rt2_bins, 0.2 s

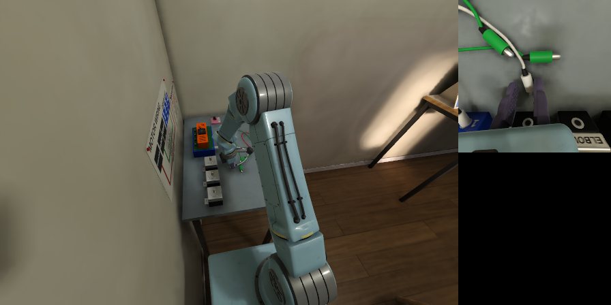R 534 62 23, 3 -18 -98, -99 -14 0, 26. Base. Camera 19 170 658, 68 -12 -72, -18 -98 0

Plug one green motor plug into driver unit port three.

0 128 129 130 128 128 128 164 128 128 128
